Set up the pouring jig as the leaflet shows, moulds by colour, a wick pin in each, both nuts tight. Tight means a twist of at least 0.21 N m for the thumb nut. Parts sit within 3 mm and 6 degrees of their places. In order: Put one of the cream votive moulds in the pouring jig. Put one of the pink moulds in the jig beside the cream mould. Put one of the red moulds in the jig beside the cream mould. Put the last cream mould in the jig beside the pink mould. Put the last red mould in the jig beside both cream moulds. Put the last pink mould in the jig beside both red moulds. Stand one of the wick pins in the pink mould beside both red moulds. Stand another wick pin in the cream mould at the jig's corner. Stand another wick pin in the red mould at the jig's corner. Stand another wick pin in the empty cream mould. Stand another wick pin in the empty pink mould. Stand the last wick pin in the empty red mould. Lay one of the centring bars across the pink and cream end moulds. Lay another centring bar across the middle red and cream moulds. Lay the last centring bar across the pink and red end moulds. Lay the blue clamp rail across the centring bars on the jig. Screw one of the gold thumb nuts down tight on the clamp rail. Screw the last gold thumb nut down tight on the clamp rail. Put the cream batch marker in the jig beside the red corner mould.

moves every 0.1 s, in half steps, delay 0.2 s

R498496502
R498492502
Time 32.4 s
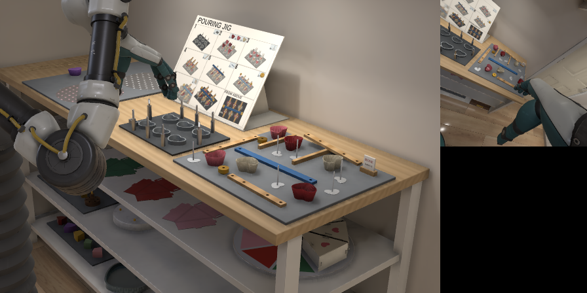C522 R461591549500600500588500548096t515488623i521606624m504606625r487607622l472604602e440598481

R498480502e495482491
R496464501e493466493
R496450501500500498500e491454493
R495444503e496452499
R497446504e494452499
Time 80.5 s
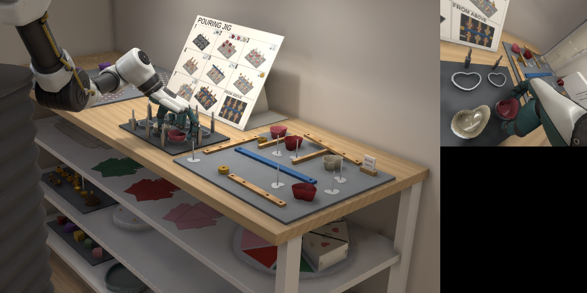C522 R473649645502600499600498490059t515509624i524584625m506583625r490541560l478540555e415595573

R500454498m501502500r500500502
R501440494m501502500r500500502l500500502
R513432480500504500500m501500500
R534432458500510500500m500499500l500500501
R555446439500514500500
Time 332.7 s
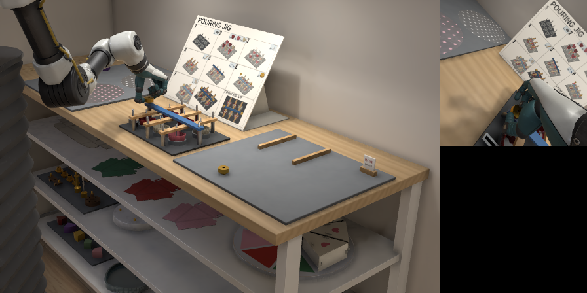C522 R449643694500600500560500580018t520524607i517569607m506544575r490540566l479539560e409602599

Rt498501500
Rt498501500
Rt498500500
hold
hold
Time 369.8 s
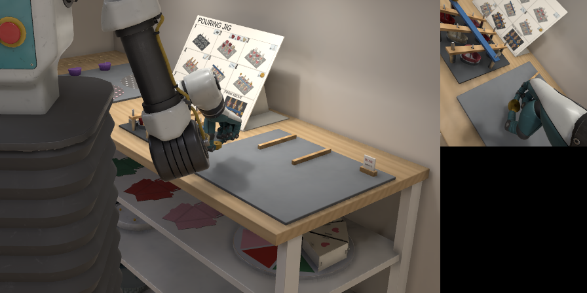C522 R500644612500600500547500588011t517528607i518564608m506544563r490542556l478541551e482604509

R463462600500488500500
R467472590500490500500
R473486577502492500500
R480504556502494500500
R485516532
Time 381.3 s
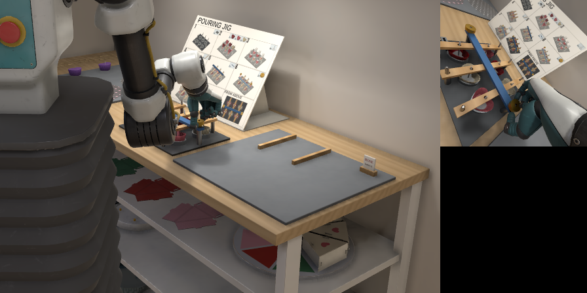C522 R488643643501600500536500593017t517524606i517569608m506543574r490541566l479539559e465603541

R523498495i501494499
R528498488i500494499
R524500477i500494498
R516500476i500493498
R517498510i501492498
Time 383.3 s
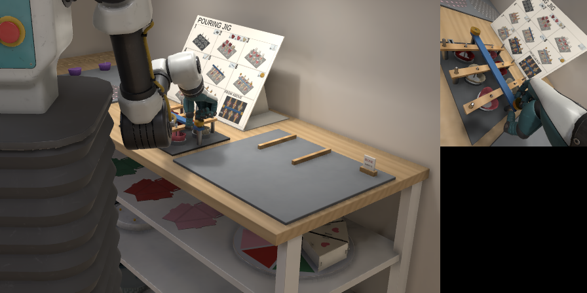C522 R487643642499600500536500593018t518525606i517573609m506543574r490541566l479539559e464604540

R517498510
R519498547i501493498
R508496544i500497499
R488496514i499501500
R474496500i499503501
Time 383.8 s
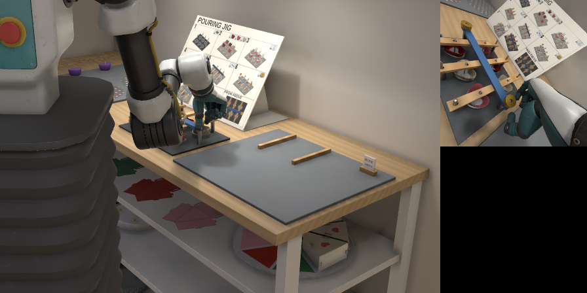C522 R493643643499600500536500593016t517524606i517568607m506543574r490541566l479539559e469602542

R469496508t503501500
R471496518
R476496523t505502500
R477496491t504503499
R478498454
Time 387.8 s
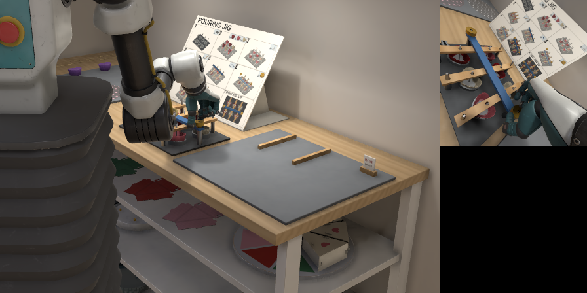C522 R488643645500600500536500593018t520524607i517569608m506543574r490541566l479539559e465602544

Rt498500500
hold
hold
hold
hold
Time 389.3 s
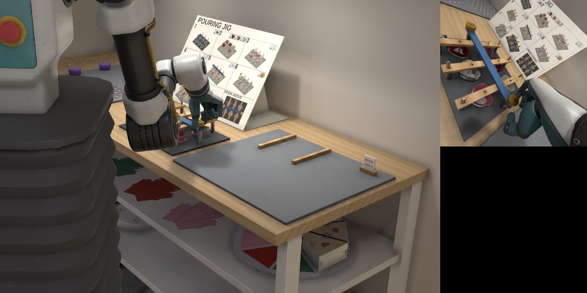C522 R490643640500600500536500593019t517524606i516573609m506543574r490541566l479539559e467604539

R506496543i500497499
R488498514i500502501
R474498500i499503502
R469498508t502502500
R473496518t504502500i500502501
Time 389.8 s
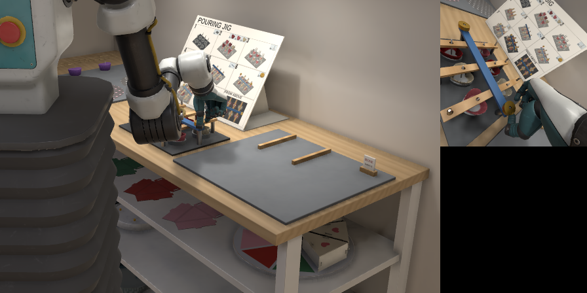C522 R492643645501600500536500593017t514523607i517567606m506543574r490541566l479539559e468602544

R478496523i500501500
R475496492t505503498
R473496460t504505497
R490500458t501502498
R512496486t499500500
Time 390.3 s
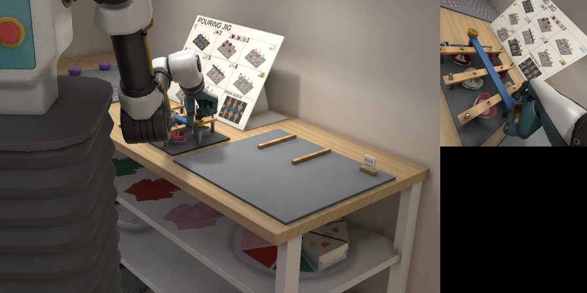C522 R486643644500600500536500593017t518524607i517570608m506543574r490541566l479539559e463602545

R525498494t498499501
R528498488i499497500
R524498477i499496499
R514498476
R500500498i501493498
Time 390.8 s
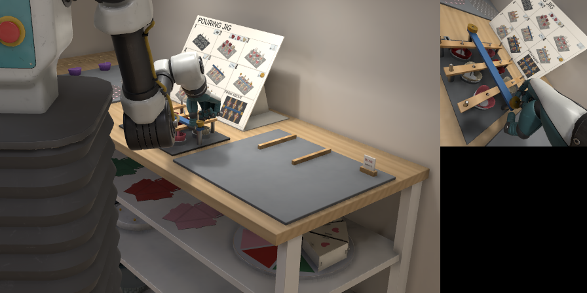C522 R489643641500600500536500593019t517525606i516573609m506543574r490541566l479539559e465604540

R488500529i501493498
R486498530
R488496516
hold
Ri499500500
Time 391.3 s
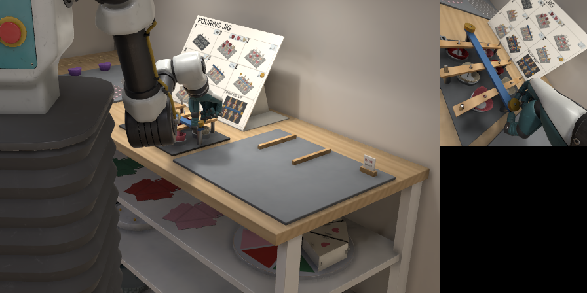C522 R489643643500600500536500593016t517524607i517567607m506543574r490541566l479539559e466603542

Ri500502501
Ri500503501
hold
hold
R498498500500502500500
R500500500
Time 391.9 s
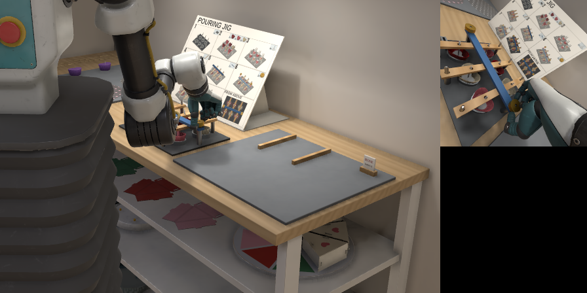C522 R489643643500600500536500593017t517525607i517569608m506543574r490541566l479539559e465603542

hold
hold
R498496498
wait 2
Rt500505500i500495500
hold
Ri500495500
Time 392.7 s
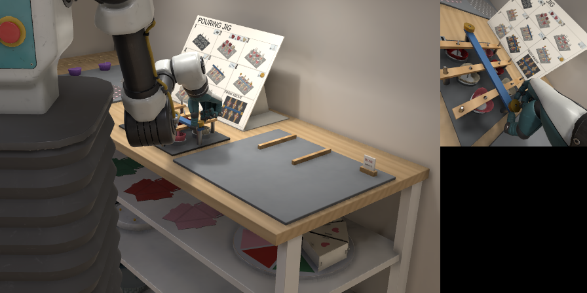C522 R489644643500600500537500593017t517525607i517569608m506543574r490541566l479539559e465603542

Rt500498500i501495500
Rt501503498i501495498m500500499r500500499l500501499
Rt501510495i502490494m500500497r500500497l501501498
Rt502516493i503486492l501500497
Rt501515494i502487493m500500497r499500497l501500497
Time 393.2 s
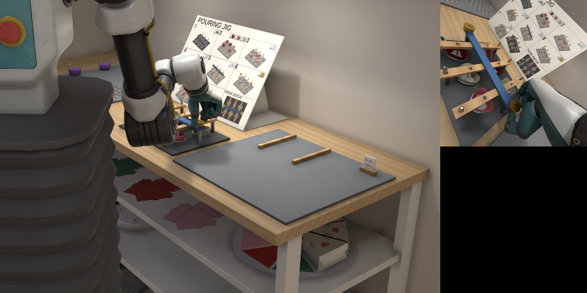C522 R489644643500600500537500593012t517527606i518564608m506543573r490541565l479539559e465603542

Rt501516494i502486493m500500497r499500497
Rt501515494m500500497l500500498
Rm500500497r500500497l500500498
Rm500500497l500501498
hold
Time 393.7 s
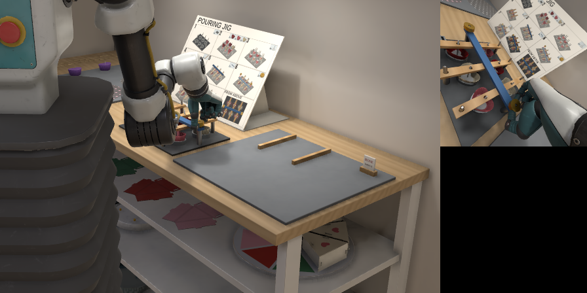C522 R489644643500600500537500593010t517529606i518563607m506543568r490540561l479539555e465603542

R498496500500502500500i503485493m500500497r500501497l500501498
R498496500500512500500
R498496500500524500500
R498496500500530500500m500501498r500501499l500501499
R498496500500532500500
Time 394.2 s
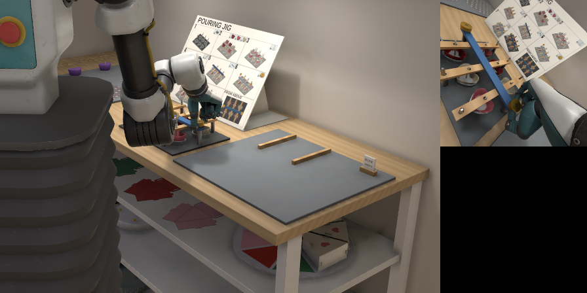C522 R489644643500600500542500591010t517529606i518564608m506544564r490541557l478541552e465603542

R498496500500530500500
R500496500500530498500
R500496498500532498500
R498496498498532500500
R500496500498532500500
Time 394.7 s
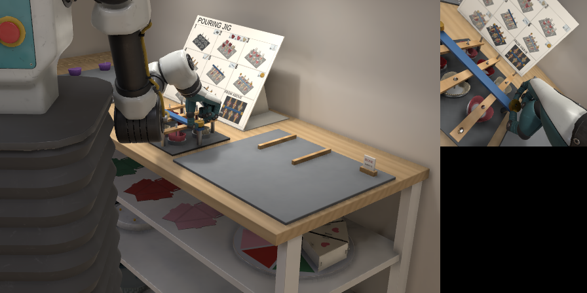C522 R489644643500600500565500576010t515529606i519563608m506545562r490542556l478542551e460602545

R498496500500530500500t506515493r500501499
R500496498500524498500
R500496498500516500500
R500496498500512500500
R498496500500510500500
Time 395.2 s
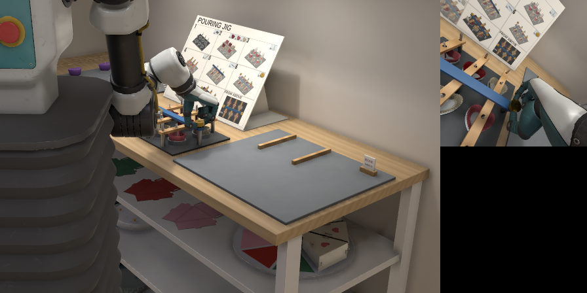C522 R489644643500600500581500559010t514529607i519563608m506545562r490543556l478542551e456601549

R498496500500512500500
R498496500500512500500
R498496500498512500500
R498496500498510500500
R500496500500510500500
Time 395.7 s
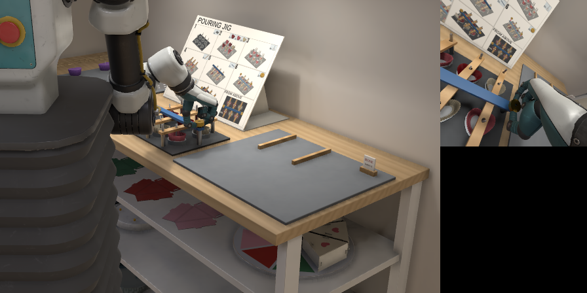C522 R489644643500600500586500551010t514529607i519563608m506545562r490543556l478542551e455600550

R500496500500512500500
R500496498500512500500t508515493
R500496500500512500500
R498496500500512500500
R498496500500512500500
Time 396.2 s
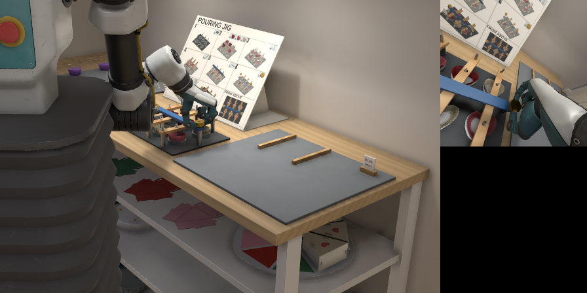C522 R489644643500600500590500544010t514529607i519563608m506545562r490543556l478542551e454599552

R500496500500512500500
R500496500500512500500
R498496500500512500500
R498496500500496500500
hold
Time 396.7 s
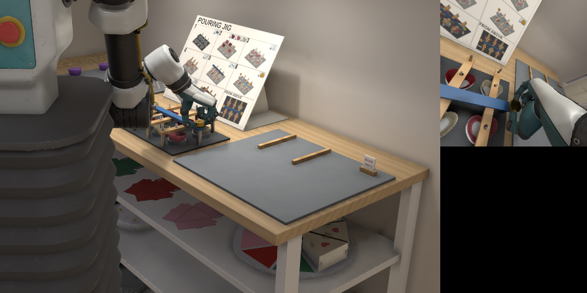C522 R489644643500600500594500535010t515529607i519563608m506545562r490543556l478542551e453598554

Rt508516492i501486493
hold
hold
Rt504509496i501492497
Rt500501500i500499500
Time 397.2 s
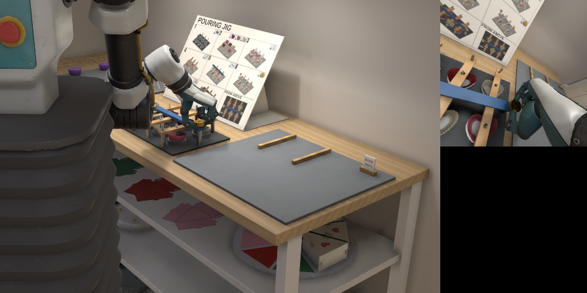C522 R489644643500600500593500538010t516529607i518563608m506545562r490543556l478542551e453598554

Rt500498500i500501500
Rt500496500i500503500
Rt500491499i499509499m500499502r500499502l500500501
R498498498t500490499i499511499m500499506r500498504
Rt501494499i499507499m500498507l501498505
Rt502499500i500502500m500499507r500499506l500499503
R498488498m500500506l501498505
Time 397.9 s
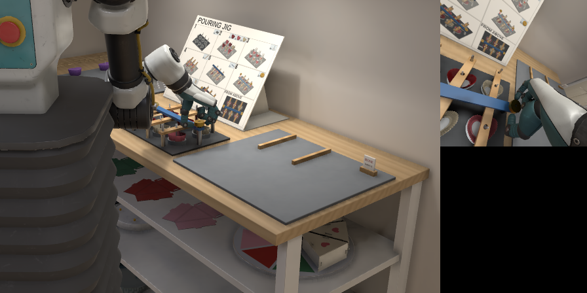C522 R489644643500600500593500537023t515520607i517573608m506544565r490542558l478542552e453598554

R498472498m500501504r500500504l501499504
R505460495l501499504
R518458488500498500500m500501501r500500502l500500502
R539466481
R561478472500496500500
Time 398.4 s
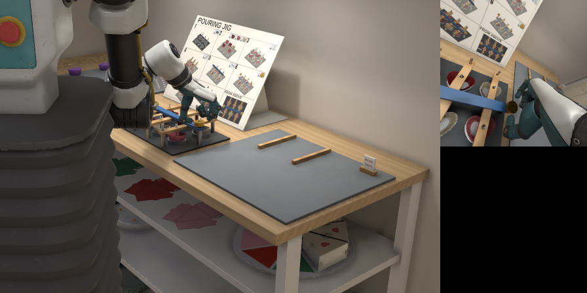C522 R489639643500600500593500537025t516519607i517575607m506543573r490541564l479539559e454598554

R571490468500494498500r500500501
R567496467500494498500
R552498475500494500500
R539500481
R524502487
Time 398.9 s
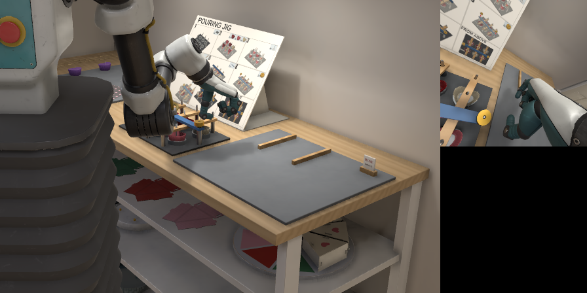C522 R502635637500600500592500540025t517519607i517575607m506544574r490541566l479539559e465600548

hold
hold
hold
R498496498
hold
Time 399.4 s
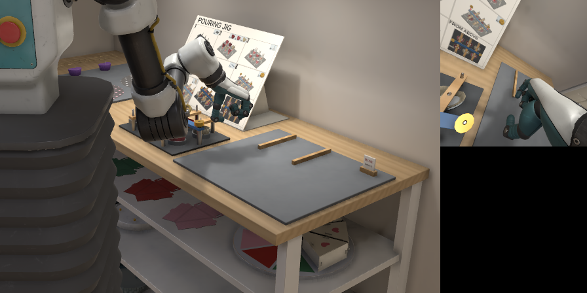C522 R510636634500600500591500542025t517519607i517575607m506544574r490541566l479539559e471601545

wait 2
Ri500501502m500500501
Rt501496507i500506510m499500510
Rt501487515i502518516m498511531
Rt500476516i503523514m499540547
Rt498474509i505520507m500553540
Rt499483502i505509502m502549519
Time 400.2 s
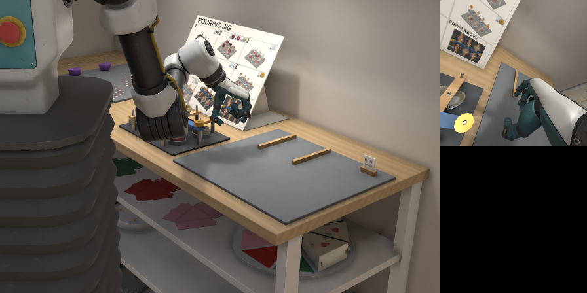C522 R510636634500600500591500542042t518511618i517588622m505547596r490541566l479539559e471601545

Rt499493499i504506499m502529502
Rt499497499m501513499
hold
hold
hold
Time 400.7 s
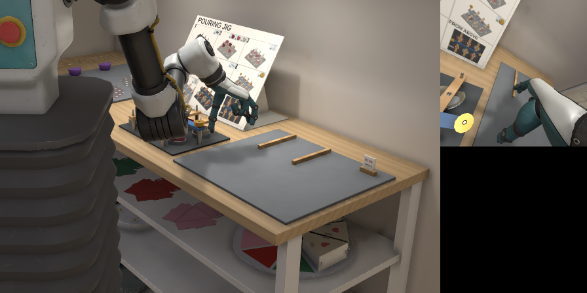C522 R510636634500600500591500542096t516489623i523605625m506605625r490541566l479539559e471601545

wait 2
R522492489500496500500t500517502i500488501m500488500
R548488479500494500500
R575486468500494500500t500515501i500488500m500489500
R586488462500492500500t500510500i500490500m500488500
R595490457500492500500t500511500i500489500m500488500
R595492457500492500500t500513500i500489500m500488500
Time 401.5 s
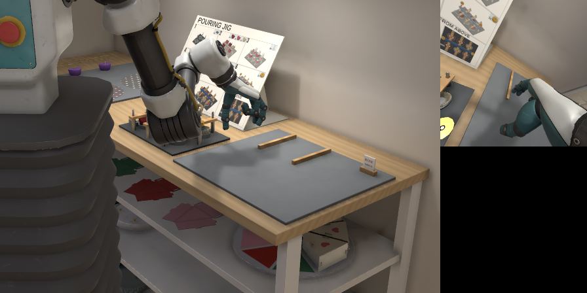C522 R519635631500600500589500545075t515504625i523593626m506595625r490541566l479539559e480600541

R595494459500492498500t500511500i500489500m500488500
R597494459500492498500t500509500i500489500m500488500
R597496459500492500500t500509500i500488500m500487500
R597498459500492500500t500510500i500487500m500487500
R597498459500490500500t500502500i500497500m500498500
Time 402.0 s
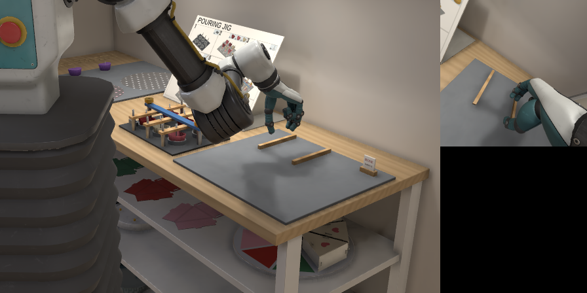C522 R544634620500600500586500552041t515520625i523575626m506576626r490541566l479539559e503591528

R597498457500492500500t500506499i500496499m500497499r500500499l500500499
R597500459500492498500i500496500m500496500r499500500l501500500
R595502459502492498500t500505499i500496499m500496499
R595504459502492498500t501508498i500495499m500495498r500500498l500500498
R591504461500492500500t500499500i500499500m500499500r501500500l500500501
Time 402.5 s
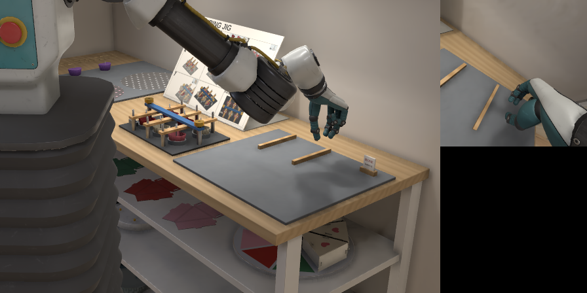C522 R569634610500600499581501558020t515530624i523564625m506565625r490540566l479539559e520577520

R578506467500492500500t500504499i500497500m500497500r500500499l500500499
R565508473500494498500t500498501i500501501m500501501r500500501l500500501
R543514480500496498500t500505499i500498499m500498499r500500499l500500499
R522516489t500498501i500502500m500501500r500500501l500500501
R507510495
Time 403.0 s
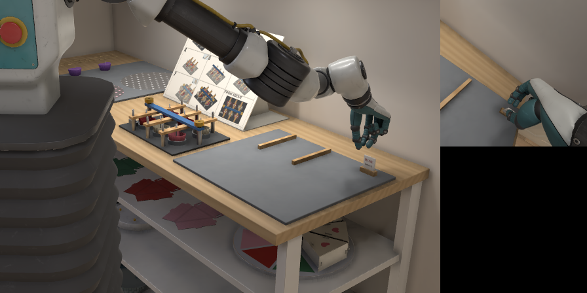C522 R592637601500600500577500564011t515534623i523560625m506561625r490540565l479539559e525570522

Rm500501501
hold
hold
hold
hold
hold
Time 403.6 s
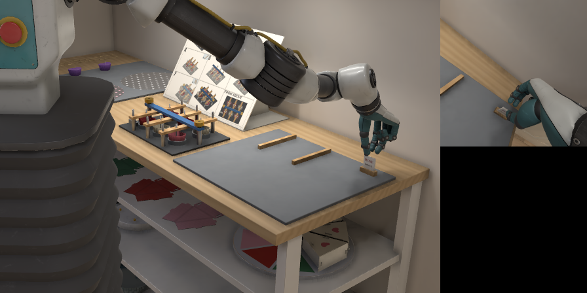C522 R595640600500600500577500564014t515532624i523562625m506562625r490540566l478539560e523572525

R494494499
hold
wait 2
R495508495
R495520493
R495524495
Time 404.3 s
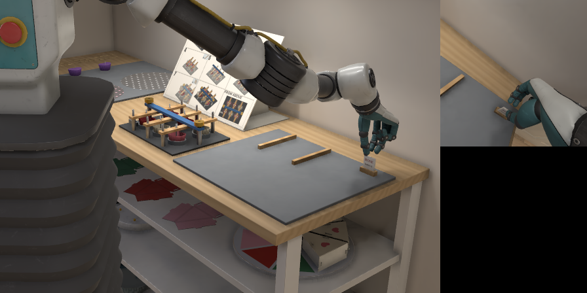C522 R595640600500600500577500564014t515532624i523562625m506562625r490540566l478539560e523572525

R496516497
R494508499
hold
hold
hold
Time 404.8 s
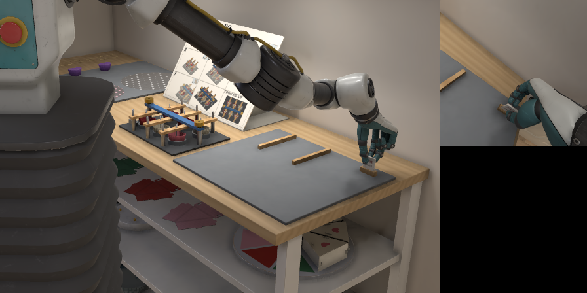C522 R595645599500600500577500564014t515532624i523562625m506562625r490540566l478539560e521574527

Rt500504500i500496500m500495500
hold
Rt500504500i500496500m500495500
Rt500504500i500496500m500495500
Rt500504500i500496500m500495500
Rt500504500i500496500m500495500
Rt500499500i500495500m500499499
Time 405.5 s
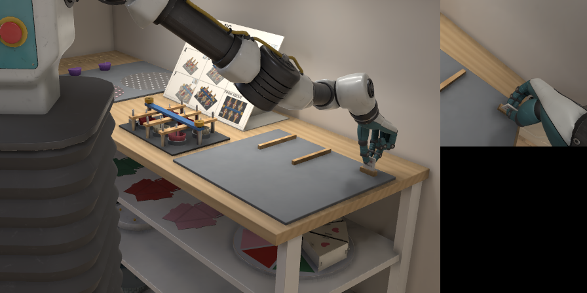C522 R595645599500600500577500564005t515537624i523557625m506556626r490540566l478539560e521574527

Rt500503499i500499500m500497499
Rt500510496i499497498m499495497r500500498l501500498
Rt501518493i499495497m499492496r500500497
Rt502519493i498493497m499492496l501500497
Rt502517494r500500497l501500497
